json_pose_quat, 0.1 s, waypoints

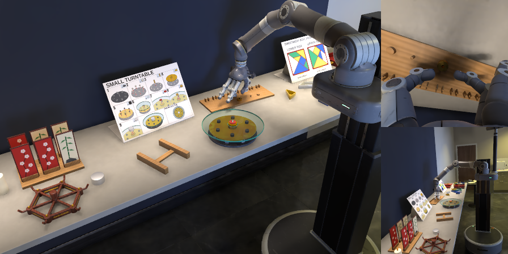R 67 -700 49, 3 1 -100, 96 26 4, 40, tips 0 -33 158, 30 123 159, 0 30 160, -30 124 157. Base. Camera 1101 822 972, -36 -77 -53, -89 45 -4
{"arm": {"position": [0.067, -0.700, 0.049], "rotation": [0.010, 0.606, 0.795, 0.014], "gripper": 0.040, "thumb": [0.000, -0.033, 0.158], "index": [0.030, 0.123, 0.159], "middle": [0.000, 0.030, 0.160], "ring": [-0.030, 0.124, 0.157]}, "base": [0.000, 0.000, 0.000]}

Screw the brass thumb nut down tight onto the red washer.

{"arm": {"position": [0.066, -0.699, 0.038], "rotation": [0.011, 0.607, 0.795, 0.014], "gripper": 0.039, "index": [0.030, 0.126, 0.156]}}
